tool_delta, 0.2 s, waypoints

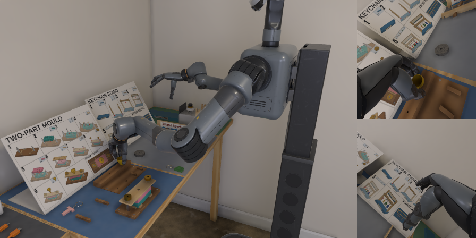R -83 409 1461, -49 86 11, -84 -50 19, 96, tips 17 -13 122, 29 106 123, 6 107 125, -18 107 121. L -252 631 1141, 0 100 0, 52 0 -85, 48, tips 17 -15 123, 26 -79 125, 6 -79 124, -13 -41 66. Camera 682, 0 36 93, 100 -1 0

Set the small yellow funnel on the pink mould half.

Rt500500500i500500500m500500500r500500500 L500500500500500500490t500494500i500505500m500505500r500500500
